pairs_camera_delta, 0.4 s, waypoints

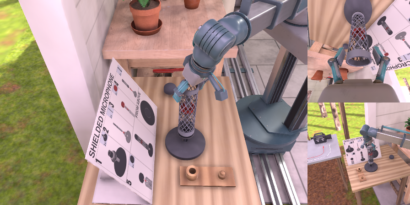R 105 -33 772, -15 48 86, -81 44 -38, 76. Camera 794, -4 -70 -71

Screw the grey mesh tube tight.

position x=+2 y=-3 z=-7 rotation rx=-14.8 ry=+7.8 rz=-6.8
